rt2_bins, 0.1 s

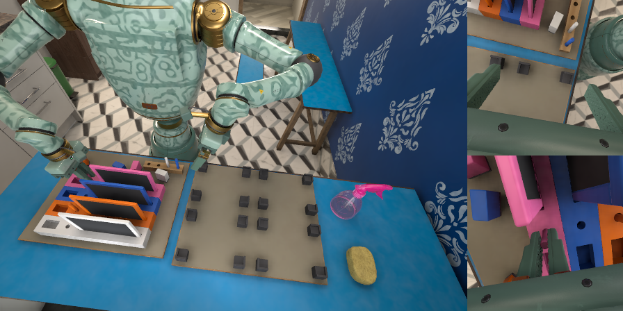R 439 -127 83, 1 20 -98, 100 0 1, 9. L 385 246 231, 0 -41 -91, -100 -1 0, 110. Base. Camera 775 354 724, -62 -1 -79, -10 99 7

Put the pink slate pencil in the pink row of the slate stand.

0 128 128 128 128 128 128 195 128 128 128 128 128 128 0 128 128 128
